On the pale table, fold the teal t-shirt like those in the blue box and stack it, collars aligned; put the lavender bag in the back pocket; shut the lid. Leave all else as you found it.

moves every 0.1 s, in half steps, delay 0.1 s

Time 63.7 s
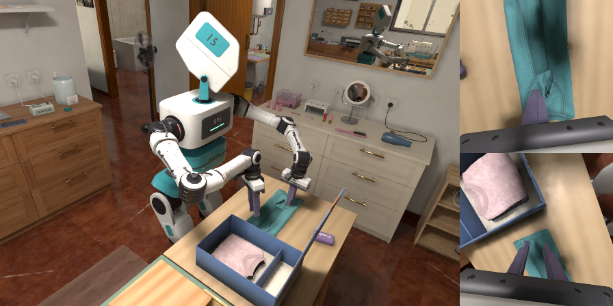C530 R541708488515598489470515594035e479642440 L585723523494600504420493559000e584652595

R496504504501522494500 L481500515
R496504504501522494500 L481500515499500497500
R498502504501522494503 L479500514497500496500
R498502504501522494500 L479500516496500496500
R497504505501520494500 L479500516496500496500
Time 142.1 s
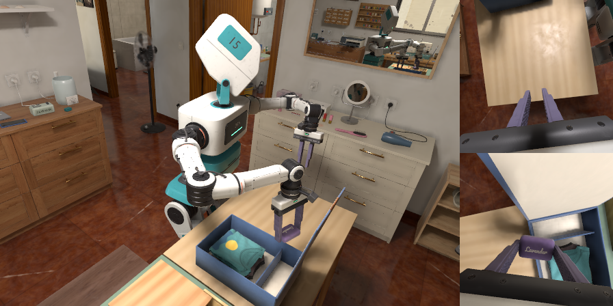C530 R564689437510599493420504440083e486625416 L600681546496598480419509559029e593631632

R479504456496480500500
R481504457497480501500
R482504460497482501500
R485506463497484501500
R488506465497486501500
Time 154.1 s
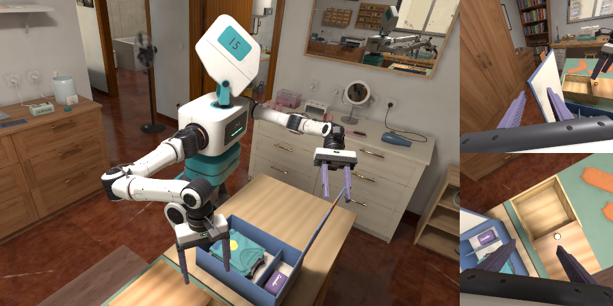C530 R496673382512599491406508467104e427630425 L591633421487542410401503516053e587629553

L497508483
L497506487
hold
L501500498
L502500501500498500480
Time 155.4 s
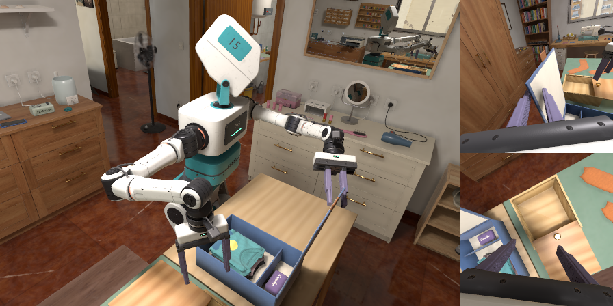C530 R496673382512599491406508467104e427630425 L589635419487542410401504516030e585630550

L480496513499508493500
L475496514497508492500
L471496517498508490500
L470498519498508490500e514500521
L470498519498508490500e514496521
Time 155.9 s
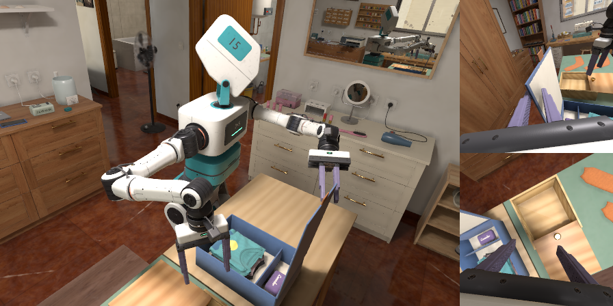C530 R496673382512599491406508467104e427630425 L584634423485542411403512522028e588631555

R500502500 L470500521499510488500
L470500521497510487500
L469502522496510489500
L467504521498510490500
L469504522499510488500
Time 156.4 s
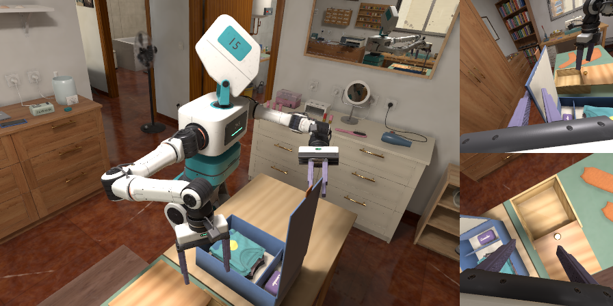C530 R496673382512599491406508467104e427630425 L575634429482541411407523530027e591632560

L467506521499512488500
L469506522498510490500
L469506522498510490500
L471508521498510490500
L472508520497510492500
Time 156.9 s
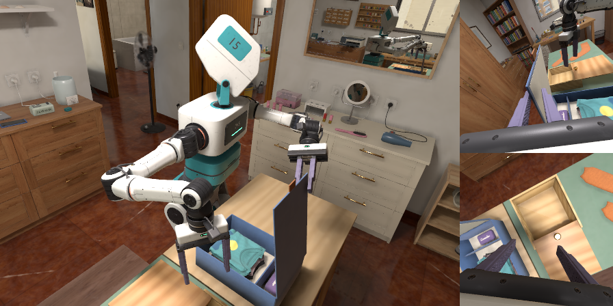C530 R496673382512599491406508467104e427630425 L566636435477542412414533538027e594633564

L473510518497508492500
L477510515499508493500e505496512
L479510514499508493500e504496509
L482508513498506495500
L485508513498504495500
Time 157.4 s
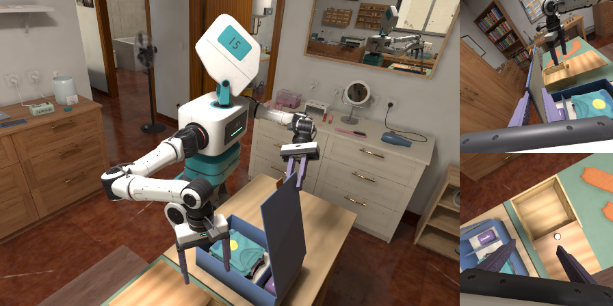C530 R496673382512599491406508467104e427630425 L560638439474542413419540543027e595634567

L487506509500504496500
L491502504
L497500501500502500500
L500500500
hold
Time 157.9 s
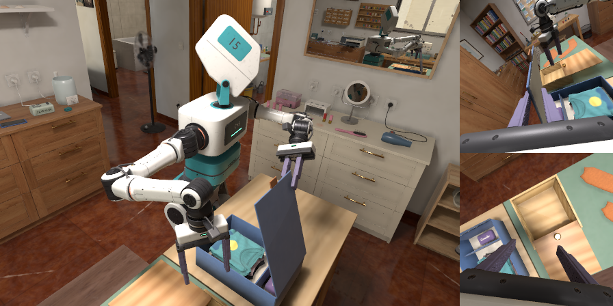C530 R496673382512599491406508467104e427630425 L558639441473542413422542545027e595635568

L499500502
L494502504499502497500
L490506506
L487508509498504495500
L485510513499506493500
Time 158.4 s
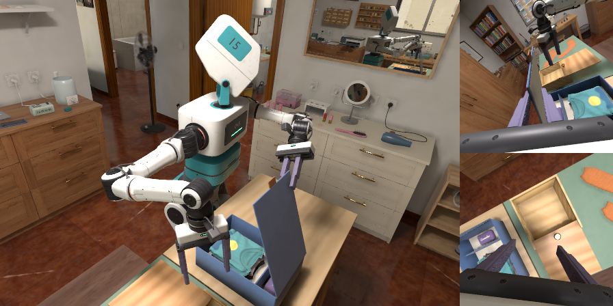C530 R496673382512599491406508467104e427630425 L556640443472542414423544546027e595635569

L481512515497506492500
L479514516497506492500
L477514515497506492500
L476516517496508491500
L473520518496508489500
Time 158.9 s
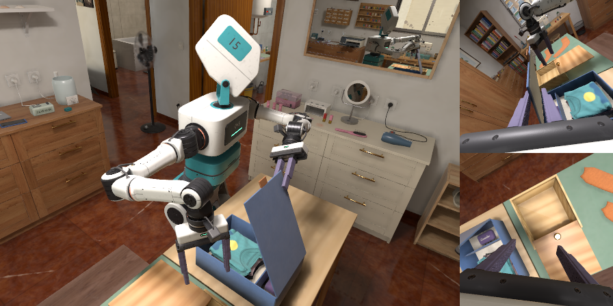C530 R496673382512599491406508467104e427630425 L551643446471542414429550549027e596637571

L472522520496508489500
L472524520496508489500
L471526521497508487500
L471528521496510487500
L472530520496510487500
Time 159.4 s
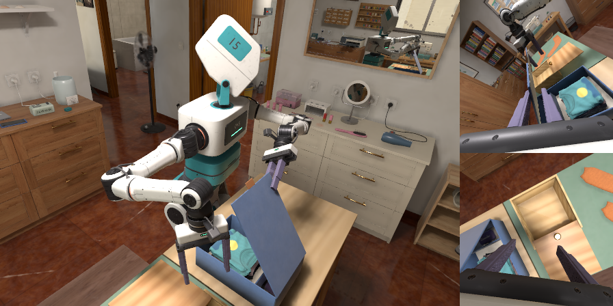C530 R496673382512599491406508467104e427630425 L543649452469542415439560552027e597640574

L472534520496510487500
L471536521494510486500
L472536520494508486500
L475536519495508484500
L476538517495508484500
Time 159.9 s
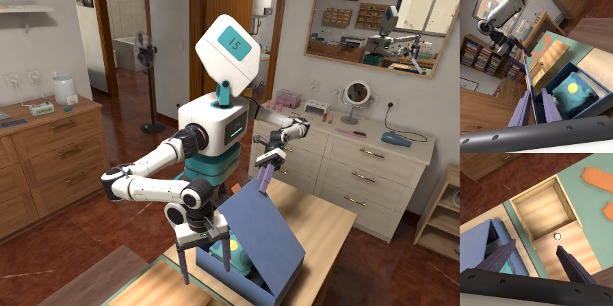C530 R496673382512599491406508467104e427630425 L535660458467542415454571553027e597646578

L476542517495508484500
L479542516494508486500
L481542515494508486500
L482542513495508484500
L483542512495508484500
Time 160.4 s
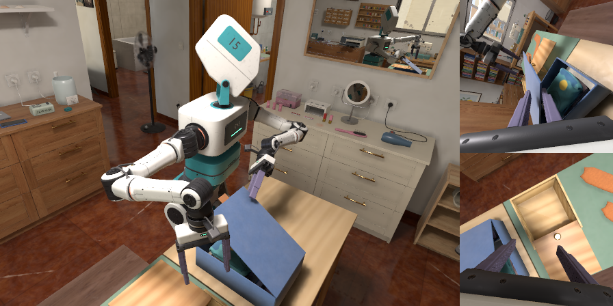C530 R496673382512599491406508467104e427630425 L529671462467542415470580551027e595654580

L483542512494508486500
L486540511496508487500
L489538508496506487500
L490540506496506487500
L492536507496506487500
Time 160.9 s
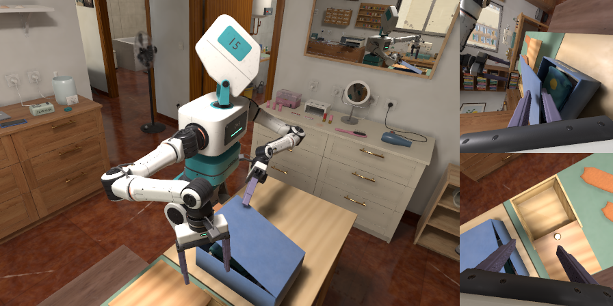C530 R496673382512599491406508467104e427630425 L525682465467542415485586549027e593660581

L493534505496506487500
L493532505495506488500
L496530504496506489500
L496526503497504492500
L496522503497504492500
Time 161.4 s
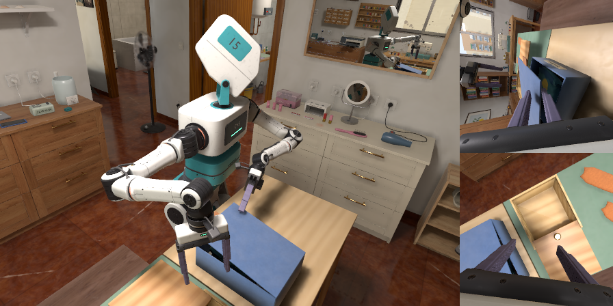C530 R496673382512599491406508467104e427630425 L523691467467542415498589545027e591664583

L496518503497504492500
L499516502498502495500
hold
L500502500
hold
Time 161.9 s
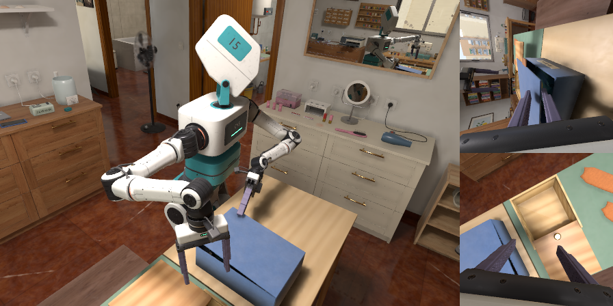C530 R496673382512599491406508467104e427630425 L522696467467542415503590544027e591666584

hold
L502500501
L503500504
L504500506
L505500507
L509500509
L510500512
